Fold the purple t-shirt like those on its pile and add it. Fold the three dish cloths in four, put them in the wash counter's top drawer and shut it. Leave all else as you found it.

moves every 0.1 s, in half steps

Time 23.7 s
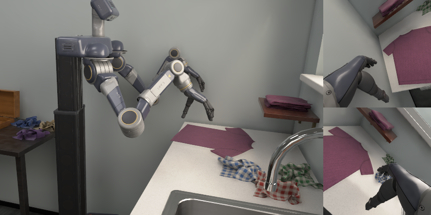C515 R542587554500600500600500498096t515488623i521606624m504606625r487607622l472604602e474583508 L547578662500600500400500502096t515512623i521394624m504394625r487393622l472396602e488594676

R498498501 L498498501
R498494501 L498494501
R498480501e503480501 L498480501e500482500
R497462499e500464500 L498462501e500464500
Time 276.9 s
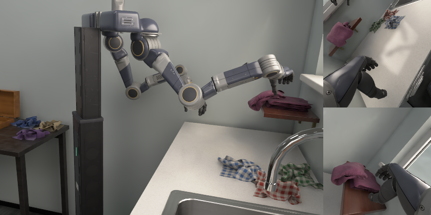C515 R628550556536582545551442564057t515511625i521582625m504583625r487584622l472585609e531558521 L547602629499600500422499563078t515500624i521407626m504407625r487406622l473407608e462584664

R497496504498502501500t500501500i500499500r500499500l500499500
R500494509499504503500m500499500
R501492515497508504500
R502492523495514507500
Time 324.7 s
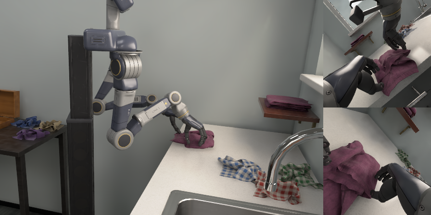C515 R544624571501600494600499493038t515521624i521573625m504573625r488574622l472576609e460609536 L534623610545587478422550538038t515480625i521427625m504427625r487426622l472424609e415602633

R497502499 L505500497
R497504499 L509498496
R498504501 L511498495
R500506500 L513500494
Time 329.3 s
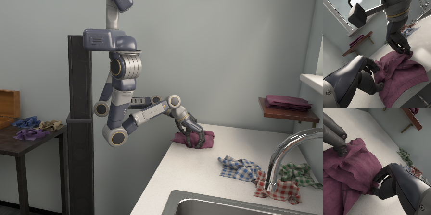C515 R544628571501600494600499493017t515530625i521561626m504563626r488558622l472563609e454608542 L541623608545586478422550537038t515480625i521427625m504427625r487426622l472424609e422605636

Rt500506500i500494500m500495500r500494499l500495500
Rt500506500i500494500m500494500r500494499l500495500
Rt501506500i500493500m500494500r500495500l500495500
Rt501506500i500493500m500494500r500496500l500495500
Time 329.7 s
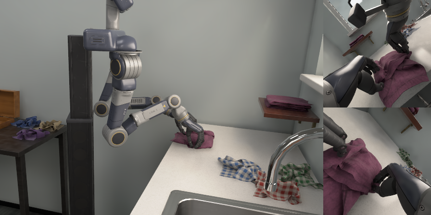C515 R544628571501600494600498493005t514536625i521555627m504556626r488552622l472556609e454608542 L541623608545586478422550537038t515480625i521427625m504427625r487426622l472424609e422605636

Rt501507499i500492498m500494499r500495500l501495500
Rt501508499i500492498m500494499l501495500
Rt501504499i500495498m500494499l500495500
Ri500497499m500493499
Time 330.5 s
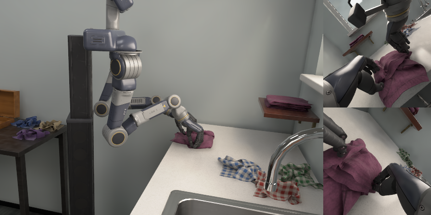C515 R544628571501600494600498493000t514538625i522552626m504553626r488547621l472549609e454608542 L541623608545586478422550537038t515480625i521427625m504427625r487426622l472424609e422605636

Rm501487493
hold
Rt506543476
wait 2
Ri496474487
hold
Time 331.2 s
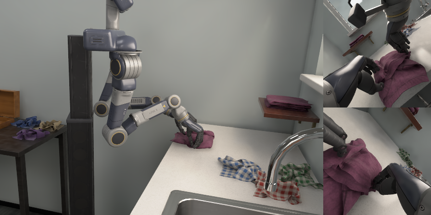C515 R544628571501600494600498493000t515540625i522553626m504551626r488547621l472549609e453608542 L541623608545586478422550537038t515480625i521427625m504427625r487426622l472424609e422605636

R498506501
hold
hold
R499506498
hold
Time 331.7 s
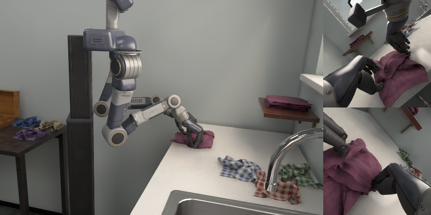C515 R544628571501600495600498493000t515540625i522553626m504551626r488547621l472549609e453608542 L541623608545586478422550537038t515480625i521427625m504427625r487426622l472424609e422605636

hold
Lt500498500i500501500m500501500r500503500l500501500
Lt500495500i500505500m500505500r500506500l500505500
L500500500r500506500
Lt500495500i500505500m500505500r500506500l500505500
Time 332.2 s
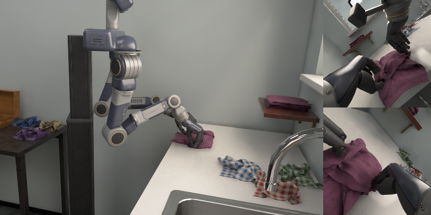C515 R544628571501600495600498493000t515540625i522553626m504551626r488547621l472549609e453608543 L541623608545586478422550537031t515476625i521431625m504431625r487431622l472428609e423605636

Lt500495500i500505500m500505500r500506500l500505500
Lt500495500i500505500m500505500r500506500l500505500
Lt500495500i500505500m500505500r500506500l500505500
Lt500495500i500505500m500505500r500506500l500506500
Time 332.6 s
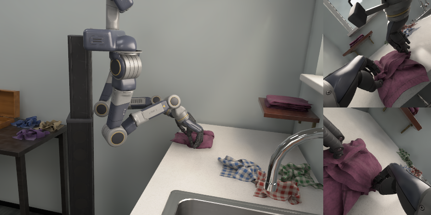C515 R544628571501600495600498493000t515540625i522553626m504551626r488547621l472549609e453608543 L541623608545586478422550537019t515470625i521437625m504437625r487439622l472434609e423605636

Lt500495500i500505500m500505500r500506499l500506500
Lt500495500i500505500m500505500r500506499l500506500
Lt500495500i500505500m500505500r500506500l501506500
Lt500494500i500506500m500505500r500505500l501506500
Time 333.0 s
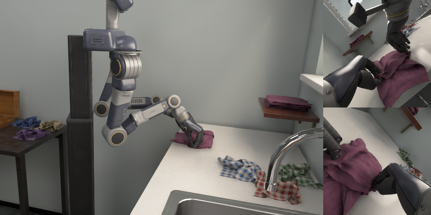C515 R544628571501600495600498493000t515540625i522553626m504551626r488547621l472549609e453608543 L541623608545586478422550537007t515464625i521442626m504443625r487446622l472442609e423605636

Lt500494500i500506500m500505500r500505500l500506500
Lt500494500i500506500m500505500r500505500l500506500
Lt500492499i500508498m500506499l500505500
Lt500493499i500508498m500507499
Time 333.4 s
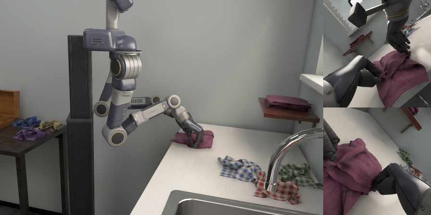C515 R544628571501600495600498493000t515540625i522553626m504551626r488547621l472549609e453608543 L541623608545586478422550537001t515463626i522446627m504447626r487452622l472449610e423605636

Lt500492497i499506498m500503498
Lt502475491i498514495m501507496
Lt504461482i497522491m501510494
Lt506454475i497526487m501513493
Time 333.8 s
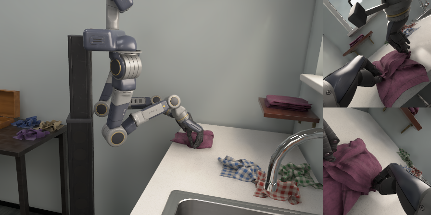C515 R544628571501600495600498493000t515540625i522553626m504551626r488547621l472549609e453608543 L541623608545586478422550537000t515462626i522448626m504448626r487453622l472451610e423605636

hold
hold
L501500497
L501502497
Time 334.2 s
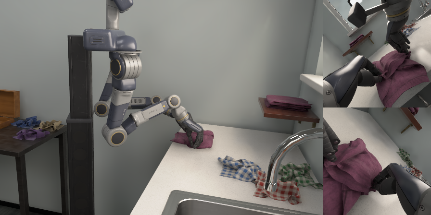C515 R544628571501600495600498493000t515540625i522553626m504551626r488547621l472549609e453608543 L541624608545586478422550537000t515461626i522447627m505447626r487453622l472451610e423605636

L502502499500502500500
L502502499
L502502499
L501502497
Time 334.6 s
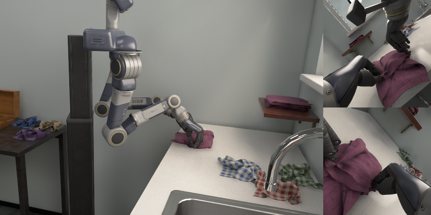C515 R544628571501600495600498493000t515540625i522553626m504551626r488547621l472549609e453608543 L541624608545586478422550538000t515461626i522447627m505447626r487453622l472451610e423605636

L501502497
L502502499
L502502499
L502502499
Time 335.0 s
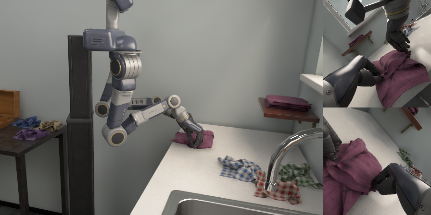C515 R544628571501600495600498493000t515540625i522553626m504551626r488547621l472549609e453608543 L542625607545586478422550538000t515461626i522447627m505447626r487453622l472451610e424606636

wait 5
L501502497
hold
hold
L500500500
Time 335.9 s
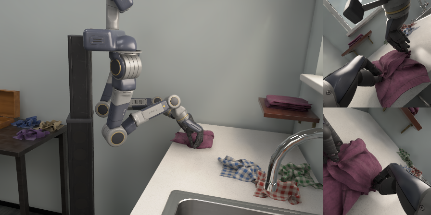C515 R544628571501600495600498493000t515540625i522553626m504551626r488547621l472549609e453608543 L542625607545586478422550538000t515461626i522447627m505447626r487453622l472451610e424606636

R500506500501500502500 L501498502
R502500499501498502500 L504492503503500501500
R502492499501496502500 L507484505504502503500
R506482499503496501500 L512476507503504505500
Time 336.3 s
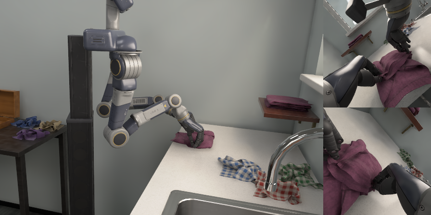C515 R545627571500600496600499495000t515540625i522553626m504551626r488547621l472549609e455608540 L543623608543587478422548540000t515461626i522447627m505447626r487453622l472451610e426606637

R506476499504496500500 L515470508503504505500
R505474497504494500500 L515466508503504505500
R504472498503494501500 L513466509503504505500
R504472498503494501500e562494441 L514466511503504505500
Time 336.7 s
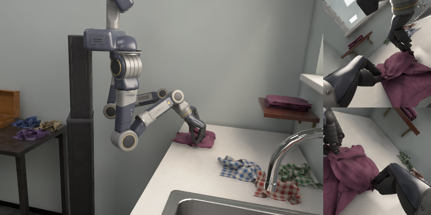C515 R546621571500600498600500499000t515540625i522553626m504551626r488547621l472549609e465609531 L547616610539590479421544543000t515461626i522447626m505447626r487453622l472451610e434608639

R504474500504494503500e553492454 L516470510502504504500
R504480500504496503500e537492471 L512476507502504504500
R503486501503498501500e522494485 L506484504
R500492500e510498493 L501492502
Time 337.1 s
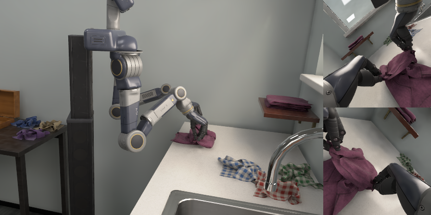C515 R548617571499600500600501502000t515540625i522553626m504551626r488547621l472549609e474607524 L550611612536591479421542545000t515461626i522447626m505447626r487453622l472451610e442609641

Re503500496 L498496501502500499500
hold
hold
L497500499
hold
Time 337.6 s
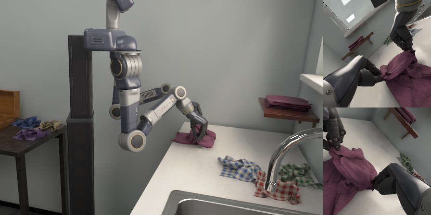C515 R548617571499600500600501502000t515540625i522553626m504551626r488547621l472549609e474607523 L550611612537591480421542545000t515461626i522447626m505447626r487453622l472451610e442609641

hold
hold
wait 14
R499496498 L501496502
R502492499 L505492502501500502500
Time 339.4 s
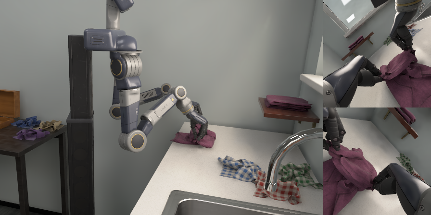C515 R548617571499600500600501502000t515540625i522553626m504551626r488547621l472549609e474607523 L550611612536591480421542545000t515461626i522447626m505447626r487453622l472451610e442609642

R506486499499498498500 L511488504502500504500
R513482498 L518482505502500504500
R519476497 L525476506503500505500
R522472496 L530474507504500507500
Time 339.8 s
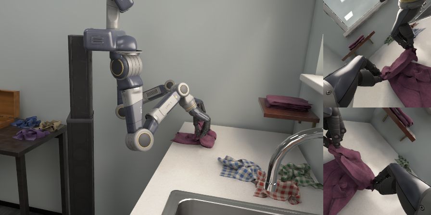C515 R551612570500600500600500503000t515540625i522553626m504551626r488547621l472549609e482605520 L555607613533593481420538546000t515461626i522447626m505447626r487453622l472451610e451609644

R525470497500498500500 L537474507504500507500
R528474498 L538476506504500507500
R530482497 L540482505504500507500
R529490495 L541490502504500507500
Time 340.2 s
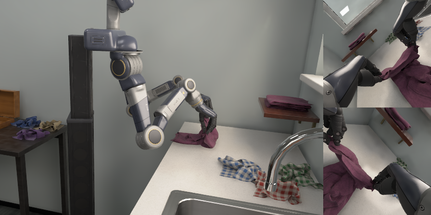C515 R558608570499600500600501503000t515540625i522553626m504551626r488547621l472549609e492601517 L564603614527595484418532547000t514461626i522447626m505447626r487453622l472451610e465606648

R530494494501498497500 L540494500504500507500
R533496495 L542496499504500505500
R535498494e528486489 L546498498504500505500
R535500494e529484490 L547500497503500505500
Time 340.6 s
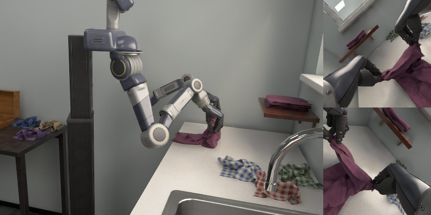C515 R566607568500600500600500504000t515540625i522553626m504551626r488547621l472549609e497598516 L574603614522597487416526548000t514461626i522447626m505447626r487453622l472451610e477602650

R535500494 L547498497503500505500
R535498494 L546498498504500505500
R534498492 L542498495504500505500
R532500493500502500500 L539500494503500505500
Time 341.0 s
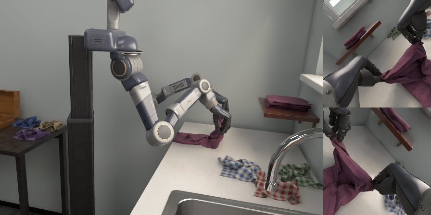C515 R574608567500600500600500504000t515540625i522553626m504551626r488547621l472549609e502596515 L584603613518598489415521549000t514461626i522448626m505447626r487453622l472451610e487596651

R532502493501502502500 L539504492502500504500
R530508494499500503500 L539510492502498504500
R530512494499500503500 L537518493
R530516494499500503500 L537524493504498503500
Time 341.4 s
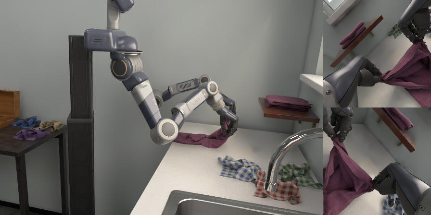C515 R581610565498600499600502503000t515540625i522553626m504551626r488547621l472549609e506593515 L593606612515598491414517548000t514461626i522448626m505447626r487453622l472451610e494591649

R526520494501500502500 L532528493
R524520495501500502500 L530528492501500502500
R520518495501500502500 L524524495501500502500
R516514497 L516518497501498502500
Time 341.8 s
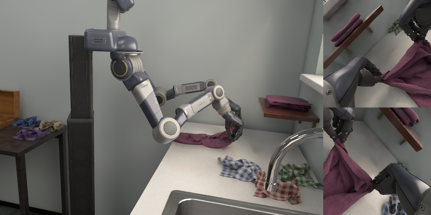C515 R587614564496600500600504504000t515540625i522553626m504551626r488547621l472549609e507592515 L599612610512599492414515548000t514461626i522448626m505447626r487453622l472451610e499587648

R508510498500500500500 L510514497
R504504498 L506508499
R500500500 L500502500502500499500
hold
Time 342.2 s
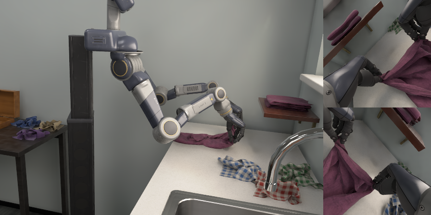C515 R588616564496600500600504504000t515540625i522553626m504551626r488547621l472549609e508592515 L601614610512599493413514548000t514461626i522448626m505447626r487453622l472451610e500586647

R496500502498500501500
hold
R498498501
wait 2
L496496502
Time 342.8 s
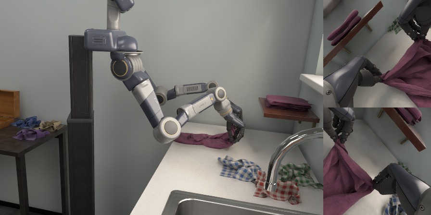C515 R588616564495600499600505504000t515540625i522553626m504551626r488547621l472549609e508591515 L601614610512599493413514548000t514461626i522448626m505447626r487453622l472451610e500586647

hold
R497498504
L496498502
R498498501
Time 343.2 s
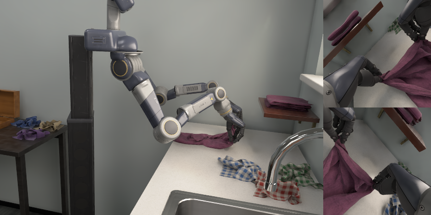C515 R588616564495600499600505504000t515540625i522553626m504551626r488547621l472549609e508591516 L600614610512599493413514548000t514461626i522448626m505447626r487453622l472451610e500586647

hold
R500500500501500502500 L500500500
R504502498 L503504501
R508508498500500504500 L510508502
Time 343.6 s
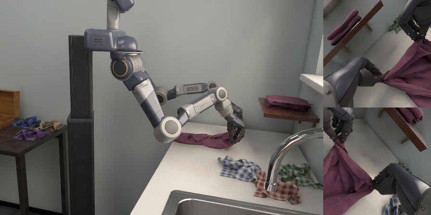C515 R589616564494600500600506504000t515540625i522553626m504551626r488547621l472549609e509591516 L601615610512599493413514548000t514461626i522448626m505447626r487453622l472451610e500586647

R513512496500500509500 L516512501
R518516496501500511500e524480499 L519516502
R518516496501500511500 L519518502
R516516497501500511500 L518518500500500500500
